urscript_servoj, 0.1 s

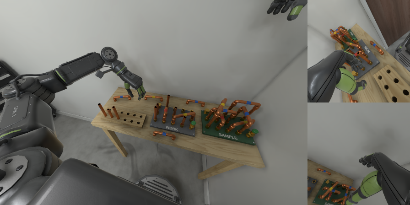R joints 129 26 -82 60 -94 99 -144, 551 -181 522, 0 0 -100, 100 -4 0, 96, tips 15 -12 123, 21 106 124, 4 106 125, -13 107 122, -28 104 102. L joints 81 62 -75 94 121 -78 -61, 447 247 172, -1 -4 -100, 2 100 -4, 31, tips 15 -24 124, 24 -69 126, 6 -70 125, -10 -40 66, -21 -39 59. Torso joints 456. Base. Camera 99 26 558, 64 22 -74, 32 -95 0
servoj([2.2465, 0.4493, -1.4307, 1.0499, -1.6424, 1.7323, -2.5174]) # right
rq_move(0) # right
set_thumb([0.015, -0.012, 0.123]) # right
set_index([0.021, 0.106, 0.124]) # right
set_middle([0.004, 0.106, 0.125]) # right
set_ring([-0.013, 0.107, 0.122]) # right
set_little([-0.028, 0.104, 0.102]) # right
servoj([1.4082, 1.0867, -1.3028, 1.6415, 2.1054, -1.3576, -1.0704]) # left
rq_move(173) # left
set_thumb([0.015, -0.024, 0.124]) # left
set_index([0.024, -0.069, 0.126]) # left
set_middle([0.006, -0.070, 0.125]) # left
set_ring([-0.010, -0.040, 0.066]) # left
set_little([-0.021, -0.039, 0.059]) # left
set_torso([0.456])
set_base([0.000, 0.000, 0.0000])

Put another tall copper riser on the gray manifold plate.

servoj([2.2470, 0.4483, -1.4309, 1.0478, -1.6426, 1.7326, -2.5186]) # right
servoj([1.4180, 1.1659, -1.3433, 1.6193, 2.1815, -1.4820, -1.3051]) # left
set_thumb([0.015, -0.023, 0.124]) # left
set_index([0.024, -0.069, 0.125]) # left
set_little([-0.022, -0.039, 0.059]) # left
set_base([0.000, 0.000, -0.0002])
